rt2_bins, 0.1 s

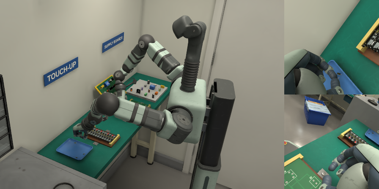R 374 -265 59, -40 2 -92, 5 100 -1, 4, tips 14 27 90, 15 51 92, 6 36 62, -8 34 55. L 536 52 46, -1 0 -100, -94 35 1, 0, tips 15 -32 90, 17 -44 92, 5 -37 57, -8 -35 50. Base. Camera 89 1257 1049, 11 -86 -49, -98 -18 8

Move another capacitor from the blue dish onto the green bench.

0 128 128 128 128 128 128 242 128 128 128 128 128 128 128 128 128 128 128 128 120 119 132 127 128 113 255 128 128 128 128 128 128 128 128 128 128 128 128 128 128 128
